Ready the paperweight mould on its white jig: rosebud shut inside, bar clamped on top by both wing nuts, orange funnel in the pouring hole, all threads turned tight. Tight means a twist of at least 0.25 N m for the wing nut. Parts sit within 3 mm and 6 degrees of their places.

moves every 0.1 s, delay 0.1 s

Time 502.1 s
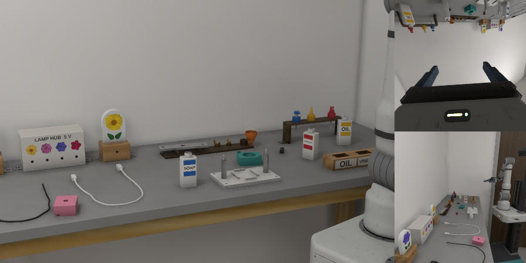C516 R642582655421513560439494421110e620520591

hold
B503500506
B509500521
R499500501 B516501542
B520501559
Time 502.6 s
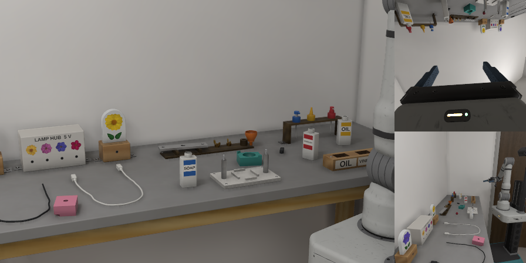C516 R639582657420513558441494420110e619520592

R499500500 B521500566
B517500560
B510499545
hold
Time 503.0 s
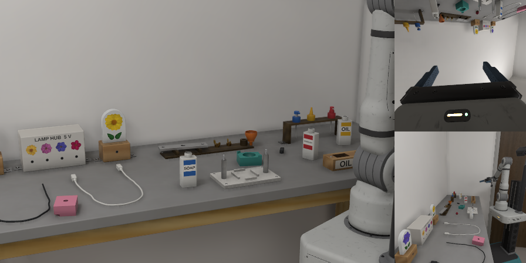C516 R624582664414513548451494413110e612520596

hold
hold
R500500501
hold
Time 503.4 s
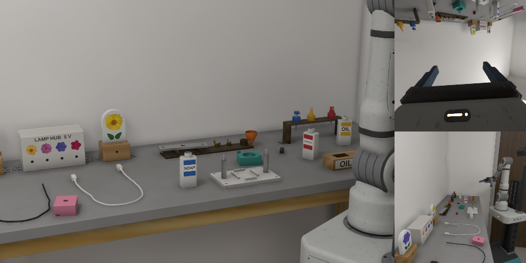C516 R622582663412513546453494412110e611520596

hold
hold
R497501501502498497473 B500500500
R493503503504496494500
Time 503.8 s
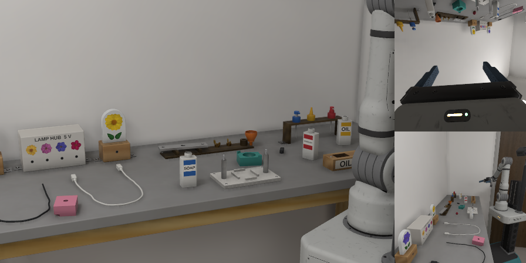C516 R622582664412513546453495412110e611520597

R488506505506493491500
R485508507508491489500
R483508507510489488500
R483508507511488487500
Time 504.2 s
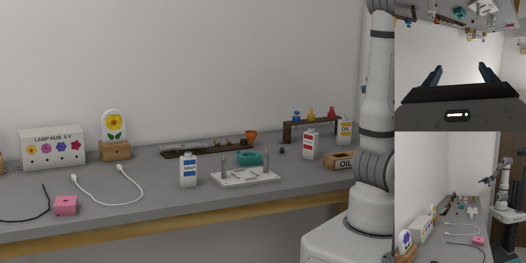C516 R617585666410521538463509407085e611520596

R484508507511488488500
R485508507511488488500
R485508507510488489500
R484507507511488489500
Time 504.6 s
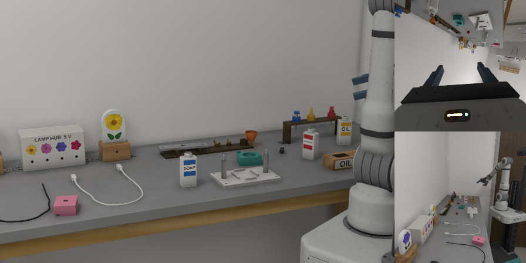C516 R610588669409532526483529406083e611520596

R485507507511488490500
R485507507511488490500
R485507506511487491500
R486507506512487491500
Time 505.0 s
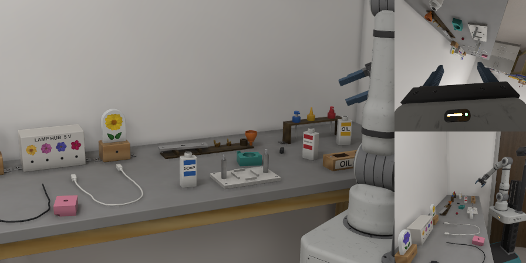C516 R604591671411542516505544410083e612520596

R486507507512487492500
R486507507512486492500
R486507507512486492500
R487507506512486492500
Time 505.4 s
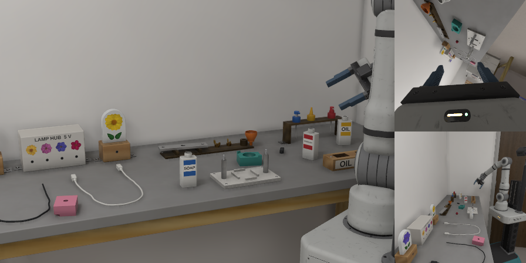C516 R598594674414550506527557423083e613520598

R487507506512486493500
R487506507512486493500
R487507507511486494500
R487506507511486494500
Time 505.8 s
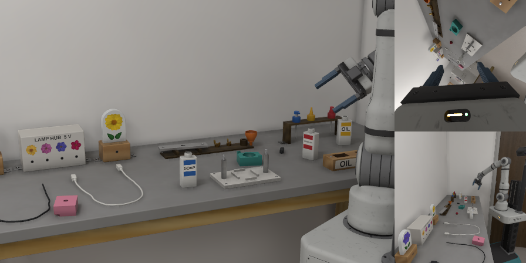C516 R592597677419559499548565441083e613520600

R487506506512485494500
R487506507512485494500
R487507507512485495500
R488507507511485495500
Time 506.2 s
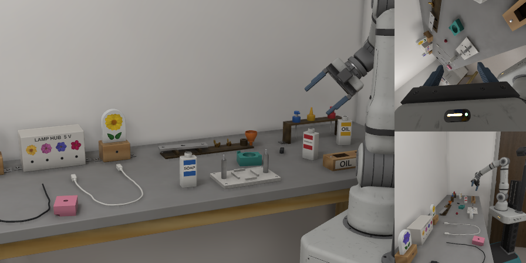C516 R587600679425566493564568464083e614520603

R488506506511485495500
R488506507512485495500
R487506507512485496500
R488506507511485496500
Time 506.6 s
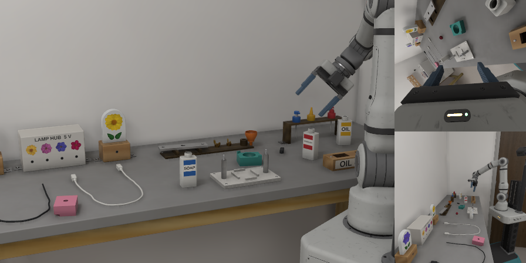C516 R582602682432573488573567491083e613520606

R488506507511484496500
R488506507511484496500
R488506507511484497500
R488505507511484497500
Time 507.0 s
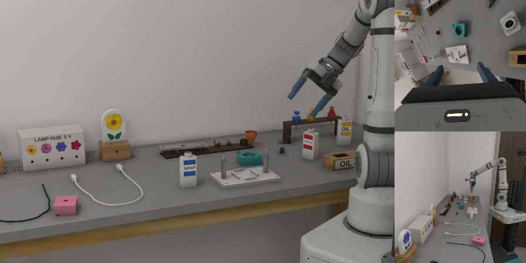C516 R577605685439578486576562518083e613521609

R488505507511484497500
R488505507511484497500
R488506507510484497500
R488506508510484497500
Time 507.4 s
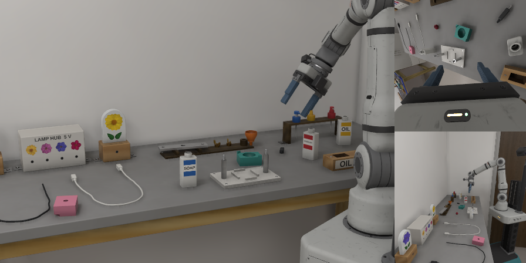C516 R572607688446583485571554545083e611521613

R488506508510484498500
R488505507510483498500
R489505507511483498500
R488505507511483498500
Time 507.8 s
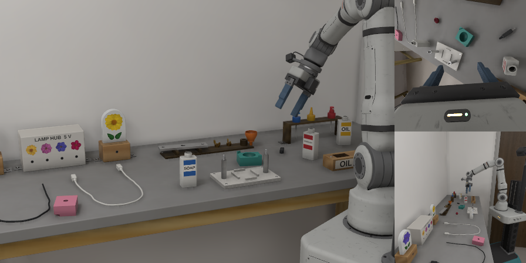C516 R567609691453587485559544568083e609522616

R488505507510484498500
R488505508510484498500
R489505508510483498500
R489505507510483498500
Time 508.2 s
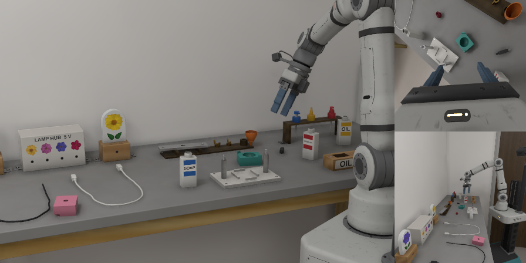C516 R562612694459590488542531585083e607523619

R488505507510483498500
R488505508510483498500
R488505508509483499500
R488505508509483499500
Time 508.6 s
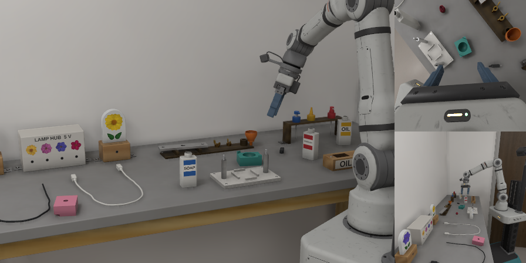C516 R557614697464593491520517597083e605523622

R488505507509483499500
R489505507509484498500
R491504506508486499500
R493503504506490499500
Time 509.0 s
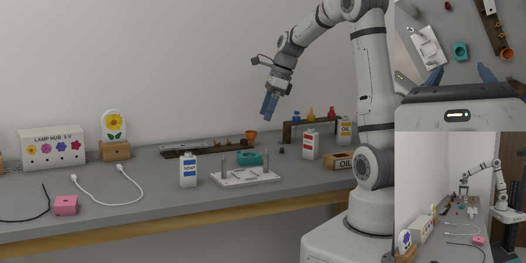C516 R552616700467594495497504600083e602524624

R496501502503495500500
hold
hold
hold
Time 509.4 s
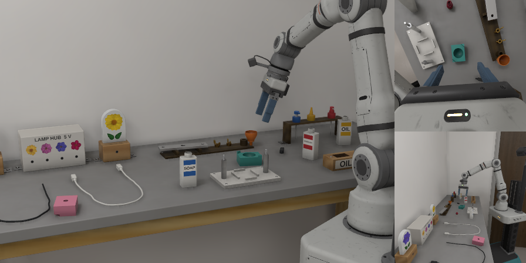C516 R551617701468595497490500599083e601524625

R495502497500500500493
R490507495
R488521494
R489535495500499500500
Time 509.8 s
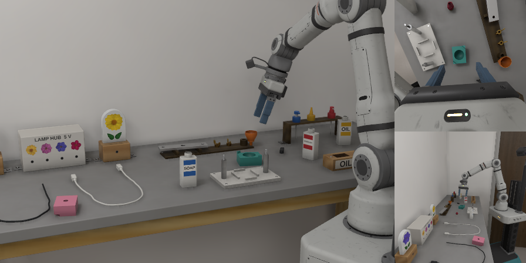C516 R548619700468595497490500599076e601525625

R491543496
R493543497
R494533498
R496521499
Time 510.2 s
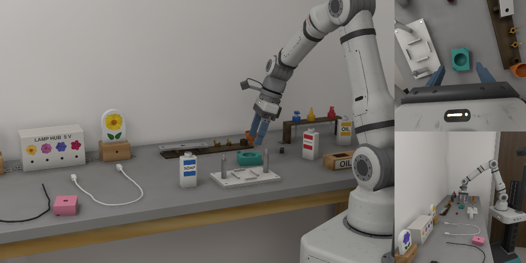C516 R545636698468595496489500599076e597527631

R498509499
hold
hold
hold
hold
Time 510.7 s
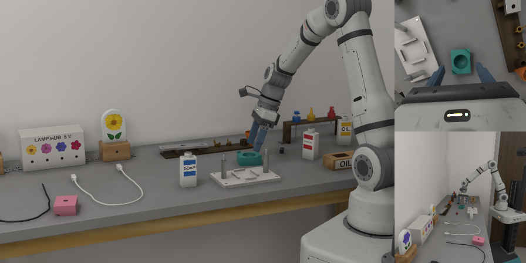C516 R544639698468595496489500599076e595529634

R499505501
R497510501
R494517500
R493520499
R494518499
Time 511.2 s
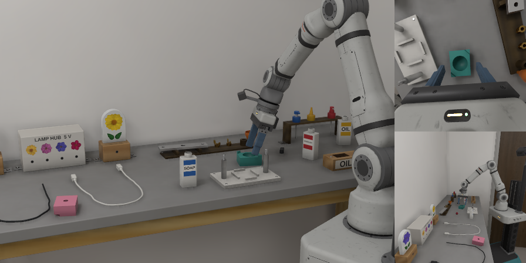C516 R543643698468595496489500599076e593530636

R496513499
R498506500
hold
R500500500
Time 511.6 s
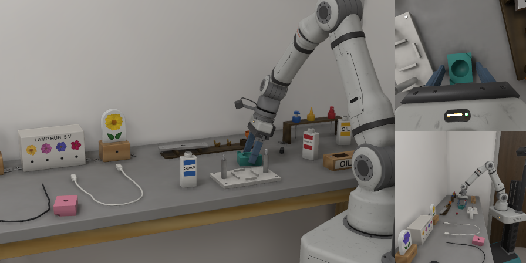C516 R541649698468595496489500599076e591532639

R500500499500500500468
hold
hold
hold
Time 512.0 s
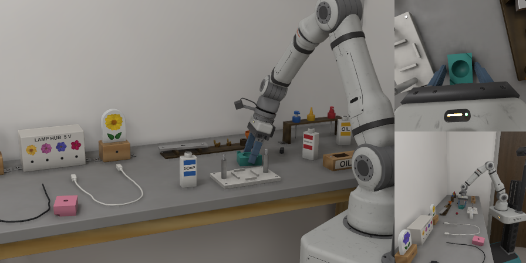C516 R541649698468595496489500599065e591532639

hold
hold
R500499500
R500493500
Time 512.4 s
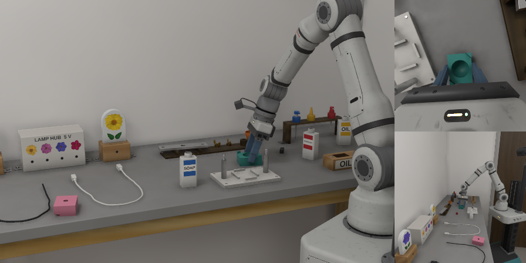C516 R541649698468595496489500599053e591532639

R500486500500501500500
R499478496500506500500
R498472492501511500500
R497472489501516500500
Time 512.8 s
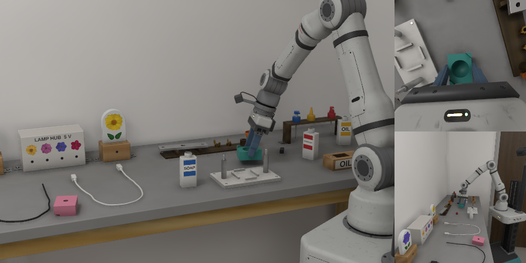C516 R540643697468595498495500600053e592530636

R497475487500518500500
R497478486500519500500
R497480485500520500500
R496482484500520500500
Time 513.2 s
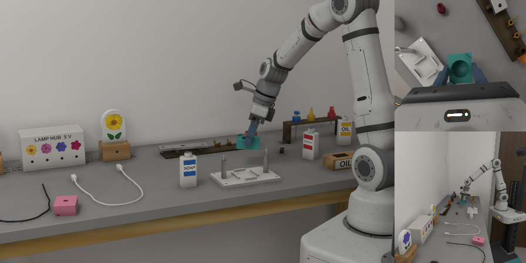C516 R539633692469595507520499598053e596525624

R496486482499520500500
R496489481500519500500
R496491479500519501500
R495493477500520501500
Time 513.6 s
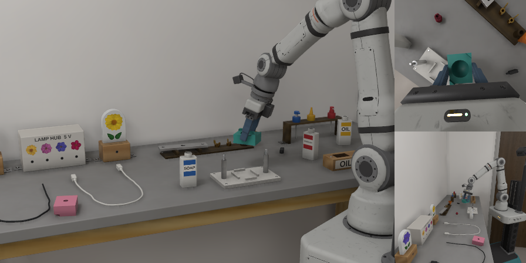C516 R538627684472595516547499588053e600522614

R495496477500520500500
R495499476500520500500
R495500476500520500500
R496502475499520501500
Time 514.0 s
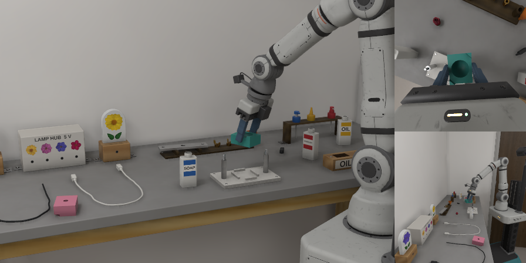C516 R536626674477595523570499572053e604521607

R496504477499520501500
R497509479499520500500
R497514483500519500500
R498524487500516500500
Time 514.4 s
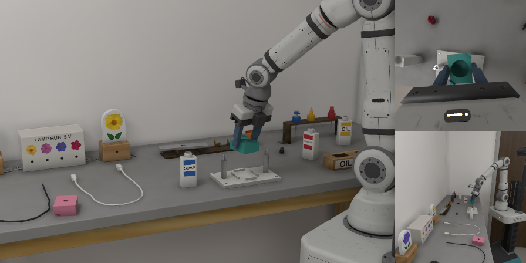C516 R535629665484595528587500549053e605521604

R499530491500513500500
R500527495499508500500
R500519498
R501509500
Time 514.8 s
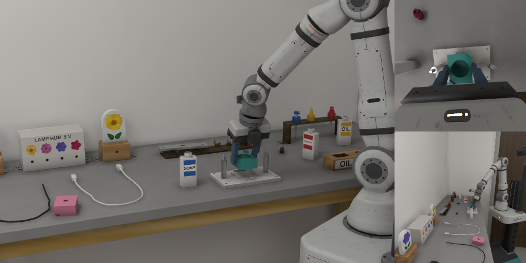C516 R534639662489595530594500535053e598522607

hold
hold
hold
R501503501
R502507502
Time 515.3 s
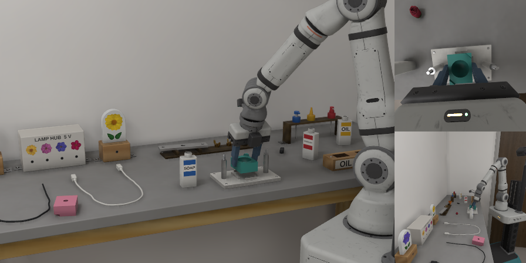C516 R534641662489595530594500535053e597522608

R503507502
R502505501
R501504500
R500505500
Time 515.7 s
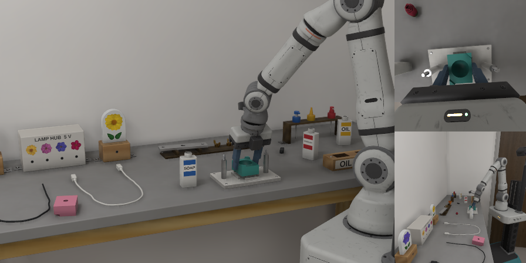C516 R535644663489595530594500535053e595522609

R500506500
R500506500
R500504500
hold
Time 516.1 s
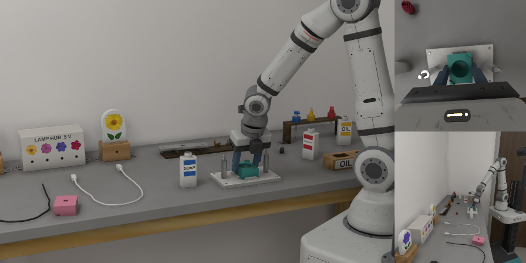C516 R535646663489595530594500535053e593523610

hold
R500500500500500500512
hold
hold
hold
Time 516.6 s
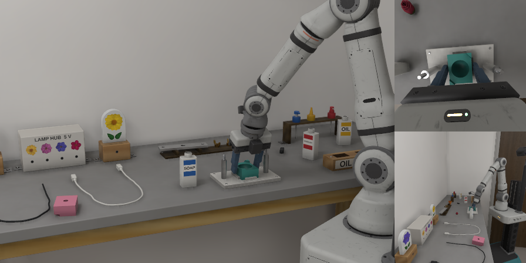C516 R535646663489595530594500535065e593523611

R501499500
R500494500
R499487500
R496476502500499500500
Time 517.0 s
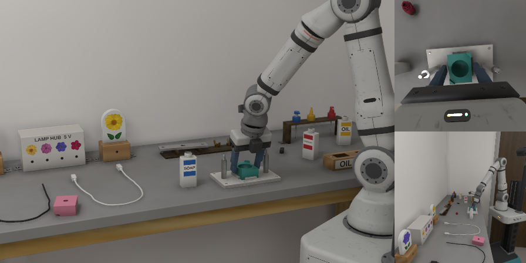C516 R535645663489595530594500535065e594523610

R490467506500498500472
R480464513499495500500
R470467518499493499500
R462475523498492499500
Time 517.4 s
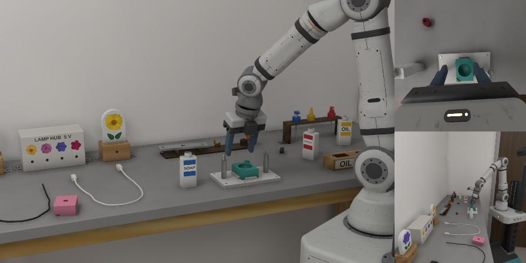C516 R530632667487595528592500540058e598522607

R458483525498491499500
R457494526499491499500
R456503526499491499500
R457512526499491499500
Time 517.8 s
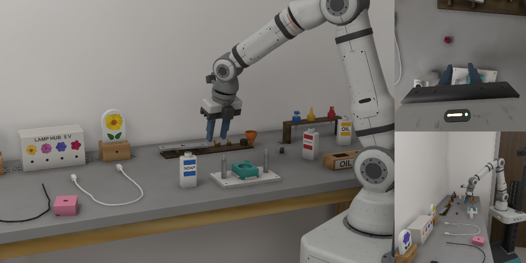C516 R512626676486596525586499551037e588525614

R460518525498492500500
R468525520499494500500
R477529514500495500500
R488525508
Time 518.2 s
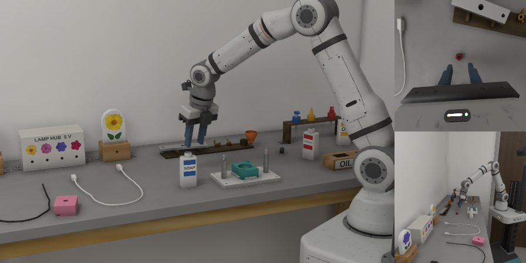C516 R497634686485597521580500560037e573532626

R496516504
R500507501
hold
hold
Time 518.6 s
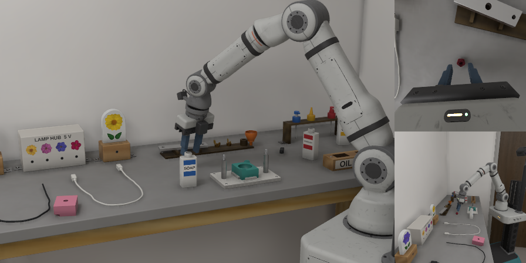C516 R495640687484597521579500561037e568536629

R500500500
R500501500
R500504501
R501508502
R500515504
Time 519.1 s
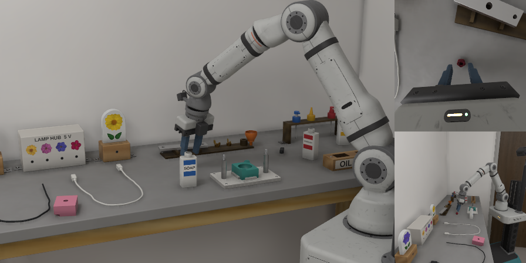C516 R495641688484597521579500561037e568536629

R499519504
R498517504
R499512502
R499506501
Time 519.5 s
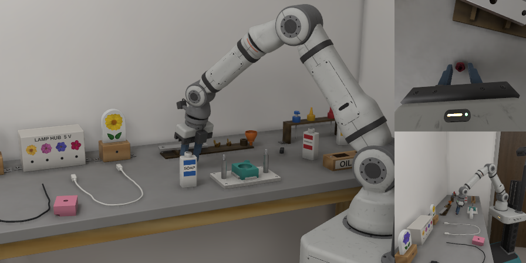C516 R494648689484597521579500561037e565539632

hold
hold
R501499500500500500497
R501499500500500500496
hold
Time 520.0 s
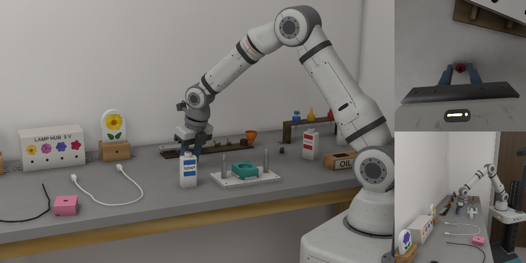C516 R494649689484597521579500561037e564540633

R500500500500500500497
hold
R500500500500500500497
hold
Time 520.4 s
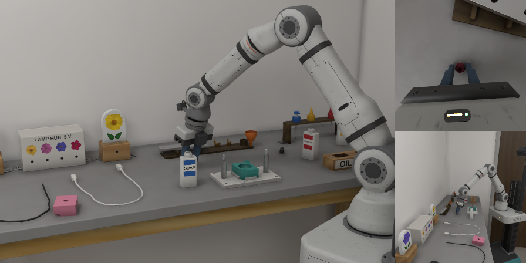C516 R494649689484597521579500561030e564540633

R500500500500500500497
hold
R500500500500500500497
hold
hold
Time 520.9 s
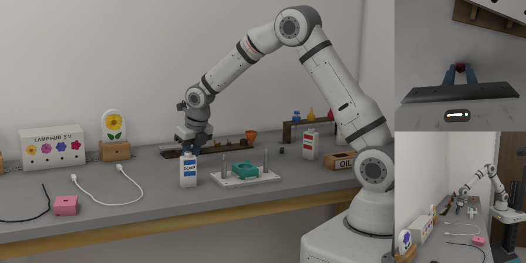C516 R494649689484597521579500561024e564540633

R500499499500500500496
R500494499500500500509
R502488499
R508478495
R517472490
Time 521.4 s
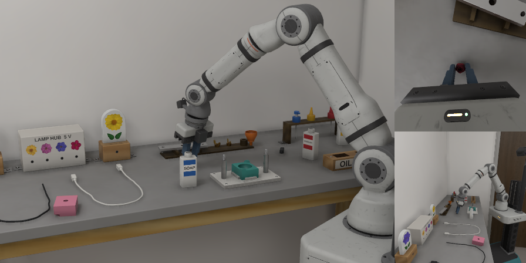C516 R495646689484597521579500561024e565539632

R528472482499501500500
R536477477499502500500
R541484473
R543490472500502500500
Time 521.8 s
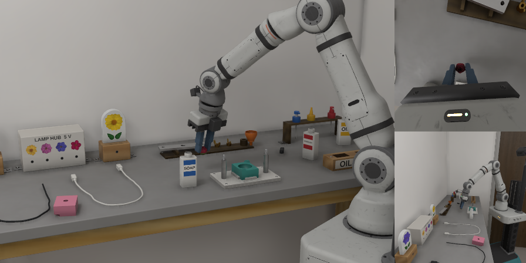C516 R507636681484597521580500560024e576531624

R544495472
R544498472
R542500473500501499500
R538502476500502499500
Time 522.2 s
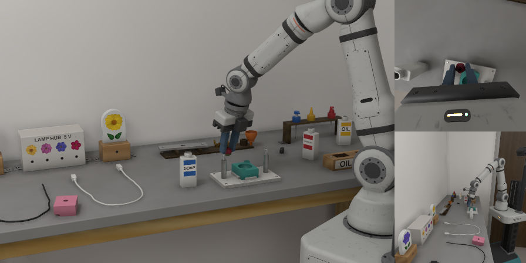C516 R525634670484596521581501559024e591524614

R527509483
R516516489499501500500
R506518495
R502515499
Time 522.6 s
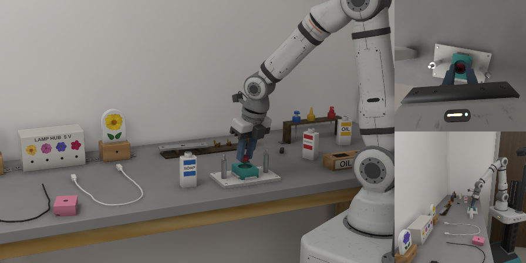C516 R535639663485597521582500557024e599522608

R501508500
hold
hold
hold
hold
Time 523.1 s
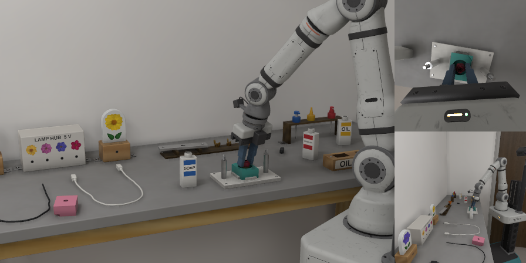C516 R535642663485597521582501557024e597522610

R499500499
R500501499
R500501499500500500512
hold
hold
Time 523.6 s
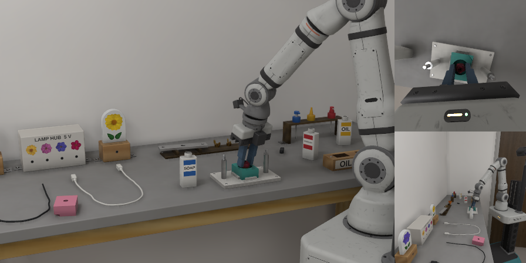C516 R535642663485597521582501557030e597522610

hold
R500499500
R500493500
R499485500500499500500
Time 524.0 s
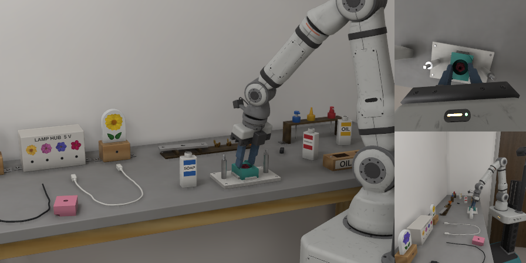C516 R535642663485597521582500557036e597522609

R493473497500497500500
R485464493501495500540
R472464486501491501540
R460471480501488501540
